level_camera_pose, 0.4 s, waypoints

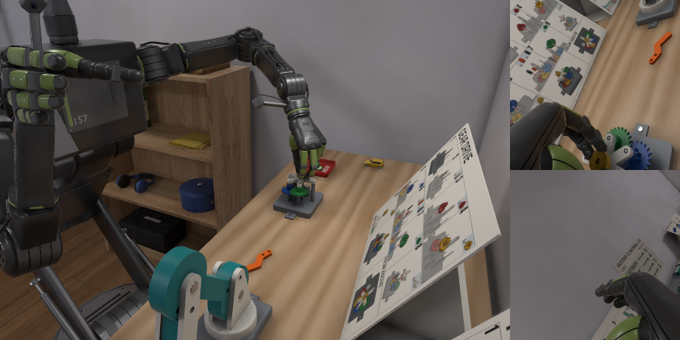R -160 63 367, 96 2 -28, -26 -23 -94, 96, tips 15 -12 123, 21 106 124, 4 106 125, -13 107 122, -28 104 102. L 116 393 820, 1 100 0, -34 0 94, 15, tips 15 -33 123, 24 -63 125, 6 -64 125, -10 -43 56, -22 -41 51. Base. Camera 491, 0 43 90, 100 1 0
R460516342596502472474477406096t500500500i500500500m500500500r500500500l500500500 L529598455501600500466500594015t500500500i500500500m500500500r500500500l500500500 B500500500

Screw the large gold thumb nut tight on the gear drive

L529598455500600500524500597000t502470486i497518493m500513494r499500499
